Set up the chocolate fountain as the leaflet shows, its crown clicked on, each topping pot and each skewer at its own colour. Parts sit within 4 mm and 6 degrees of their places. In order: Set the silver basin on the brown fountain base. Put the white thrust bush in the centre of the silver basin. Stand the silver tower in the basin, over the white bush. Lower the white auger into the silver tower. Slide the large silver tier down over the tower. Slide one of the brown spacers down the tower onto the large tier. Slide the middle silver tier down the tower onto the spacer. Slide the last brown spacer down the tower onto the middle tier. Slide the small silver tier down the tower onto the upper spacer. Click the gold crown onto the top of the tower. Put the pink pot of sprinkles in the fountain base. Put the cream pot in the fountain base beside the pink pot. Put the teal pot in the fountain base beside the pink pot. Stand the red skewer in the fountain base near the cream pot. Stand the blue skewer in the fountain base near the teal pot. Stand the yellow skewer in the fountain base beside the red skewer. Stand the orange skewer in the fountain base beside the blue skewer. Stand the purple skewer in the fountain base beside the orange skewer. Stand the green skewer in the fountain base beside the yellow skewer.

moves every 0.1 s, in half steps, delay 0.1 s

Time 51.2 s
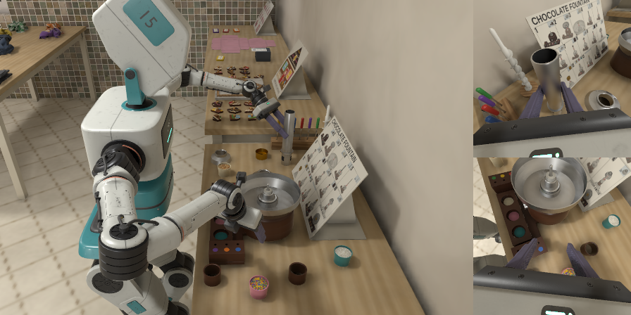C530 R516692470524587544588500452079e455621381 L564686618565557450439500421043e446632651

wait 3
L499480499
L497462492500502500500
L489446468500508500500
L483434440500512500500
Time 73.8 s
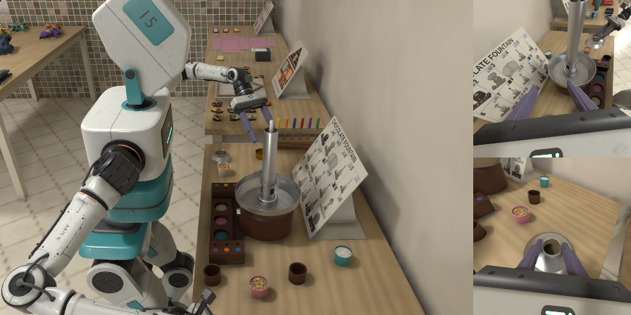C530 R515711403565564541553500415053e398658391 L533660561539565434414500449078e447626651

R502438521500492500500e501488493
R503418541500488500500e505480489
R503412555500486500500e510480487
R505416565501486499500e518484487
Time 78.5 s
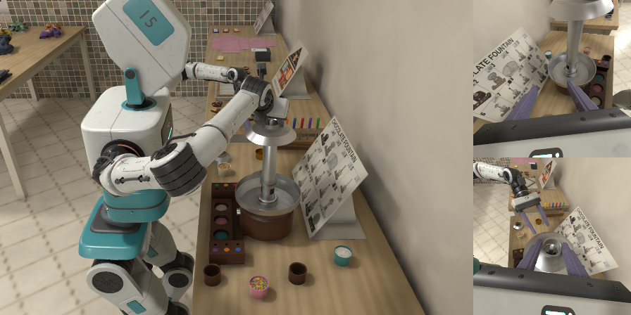C530 R533624517523564573595500469053e479594404 L533660561539565434414500449078e447626651

R500554500e501514493
R500564500e501514493
R500568500
R499568499
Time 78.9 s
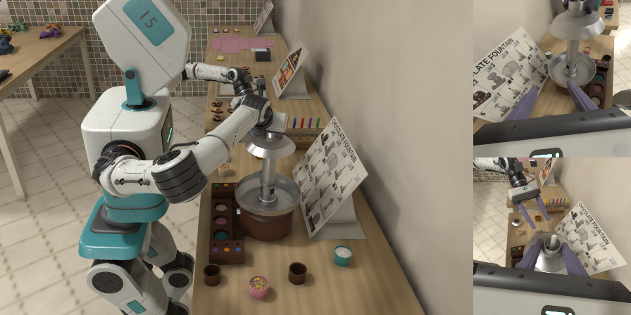C530 R533637518523564573595500469053e480597403 L533660561539565434414500449078e447626651

R499568499
R500568500
R500570500
R499570499
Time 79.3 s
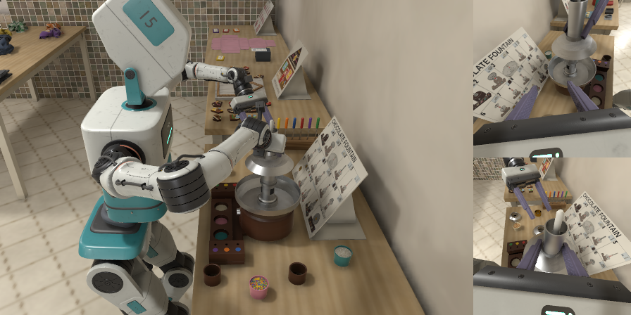C530 R533652518523564573595500469053e482603402 L533660561539565434414500449078e447626651

R500566497e510514504
R500552500
R499538501
R500524500
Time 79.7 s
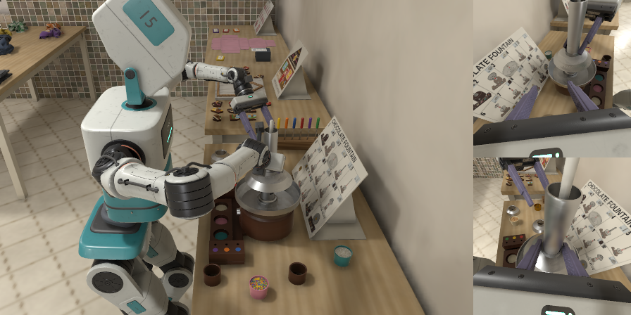C530 R533666518523564573595500469053e485605403 L533660561539565434414500449078e447626651

R501512499
hold
hold
hold
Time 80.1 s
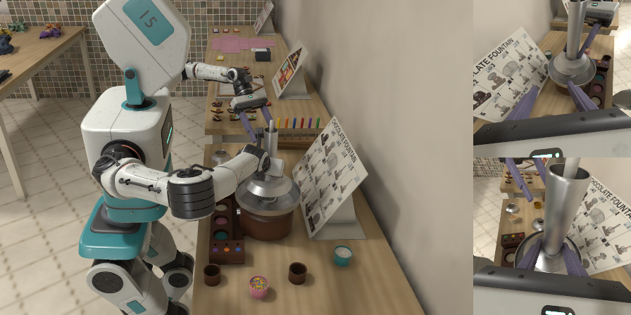C530 R533668518523564573595500469053e485606403 L533660561539565434414500449078e447626651

R500502500500500500519
hold
hold
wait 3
R498494493
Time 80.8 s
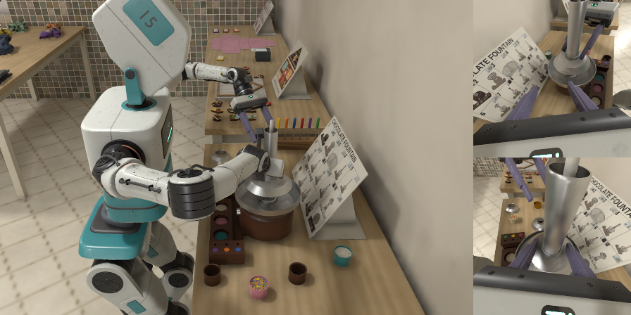C530 R533668518523564573595500469072e485606403 L533660561539565434414500449078e447626651

R495482482
R492470465
R490464441
R496472422500502500505
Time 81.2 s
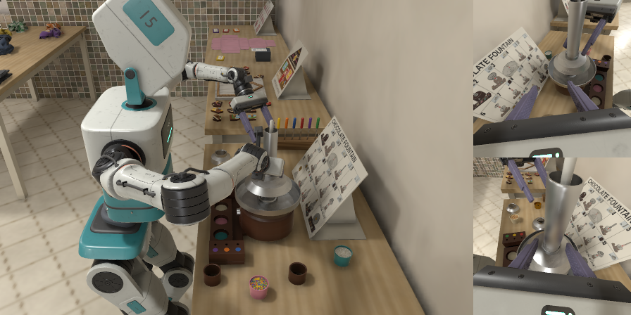C530 R532664511523564573595500469072e478608396 L533660561539564434414500449078e447626651

R509492406500504500500
R518510399500506500500
R523520397500506500500e442534462
R521530402499506501500
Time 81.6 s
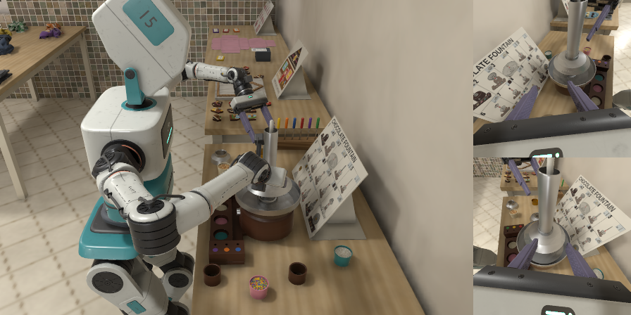C530 R534663490527564572594500466077e464616385 L533660561539564434414500449078e447626651

R520540406499506501500
R519552410500506500500
R519562416500506500500
R519570422499506501500
